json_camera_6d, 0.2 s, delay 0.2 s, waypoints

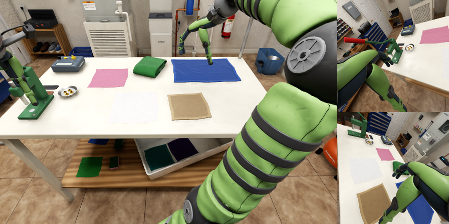R 107 -218 670, 0 73 69, -71 -48 51, 118, tips 15 -28 141, 23 110 144, 6 110 144. L -416 -60 503, 0 73 69, 71 48 -51, 118, tips 15 27 141, 23 -110 144, 6 -110 144. Camera 1235, 0 -73 -69
{"right": {"position": [0.107, -0.218, 0.670], "rotation": [-0.702, 0.489, -0.518, -0.712, -0.482, 0.511], "gripper": 0.118, "thumb": [0.015, -0.028, 0.141], "index": [0.023, 0.110, 0.144], "middle": [0.006, 0.110, 0.144]}, "left": {"position": [-0.416, -0.060, 0.503], "rotation": [0.702, -0.489, 0.518, 0.712, 0.482, -0.510], "gripper": 0.118, "thumb": [0.015, 0.027, 0.141], "index": [0.023, -0.110, 0.144], "middle": [0.006, -0.110, 0.144]}}

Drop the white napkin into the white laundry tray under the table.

{"right": {"position": [0.107, -0.218, 0.670], "rotation": [-0.702, 0.489, -0.518, -0.712, -0.482, 0.511], "gripper": 0.118, "thumb": [0.015, -0.028, 0.141], "index": [0.023, 0.110, 0.144], "middle": [0.006, 0.110, 0.144]}, "left": {"position": [-0.408, -0.060, 0.516], "rotation": [0.702, -0.489, 0.518, 0.712, 0.482, -0.510], "gripper": 0.105, "thumb": [0.015, 0.017, 0.143], "index": [0.023, -0.098, 0.144], "middle": [0.006, -0.098, 0.144]}}
